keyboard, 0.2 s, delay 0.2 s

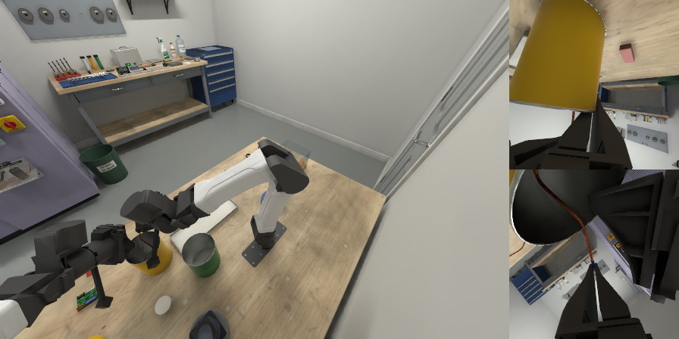R -356 474 274, -81 36 46, -58 -46 -67, 5. L -390 544 222, 1 65 76, -100 -1 3, 4. Camera 650, 0 69 73, 100 0 0

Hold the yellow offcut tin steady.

R> z25 L> x4
